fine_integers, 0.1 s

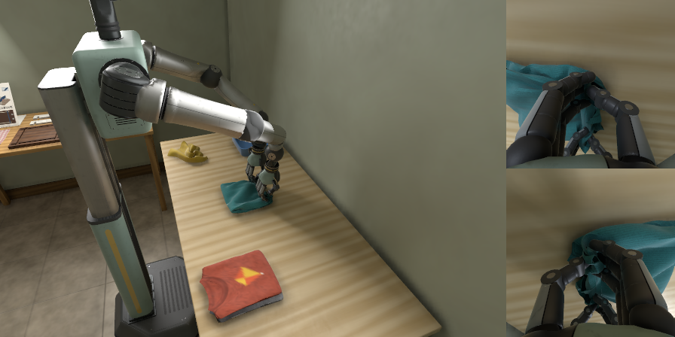R 544 -82 40, -10 6 -99, -99 -1 10, 2, tips 0 -7 143, 23 7 145, 0 13 147, -23 4 144. L 543 55 38, -10 -5 -99, 100 -1 -10, 0, tips 0 3 141, 23 -2 144, 0 -15 148, -23 -3 144. Base. Camera 134 -1022 897, 28 77 -57, 94 -34 0
54381,-8177,3965,22001,-21874,-1764,234,0,-659,14254,2303,729,14458,0,1345,14738,-2303,421,14399,54274,5494,3819,-22008,-21921,1631,0,0,307,14093,2303,-227,14371,0,-1459,14794,-2303,-344,14395,0,0,0

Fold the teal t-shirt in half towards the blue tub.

54515,-8244,3950,22004,-21870,-1762,0,0,-159,14004,2303,644,14407,0,495,14388,-2303,528,14434,54398,5505,3807,-22006,-21923,1625,0,0,157,14043,2303,-477,14421,0,-421,14410,-2303,-444,14445,14,0,0
